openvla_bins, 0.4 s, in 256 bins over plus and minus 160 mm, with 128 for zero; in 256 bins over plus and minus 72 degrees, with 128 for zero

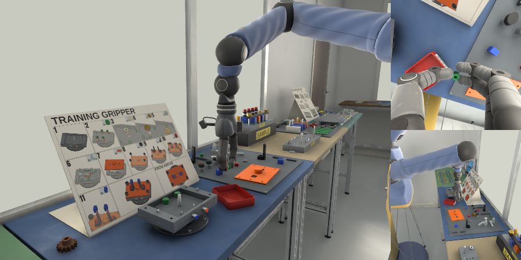R 98 122 852, 1 98 19, 29 -19 94, 6, tips 0 -16 158, 15 9 159, -15 15 160. Base. Camera 342, -1 -98 -19

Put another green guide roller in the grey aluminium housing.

95 135 62 128 121 127 6 128 128 128 128 128 128 128 128 128 128 128 128
